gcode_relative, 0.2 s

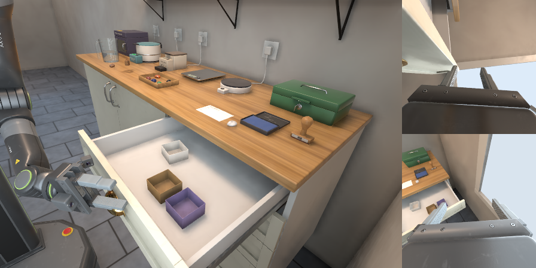R 621 127 448, 43 69 -58, 86 -50 5, 110. L 489 304 140, 83 54 13, -3 -19 98, 54. Camera 825 226 465, -64 58 -50, 65 75 4

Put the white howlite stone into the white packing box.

T2 G91 G1 X0.7 Y-0.2 Z1.0
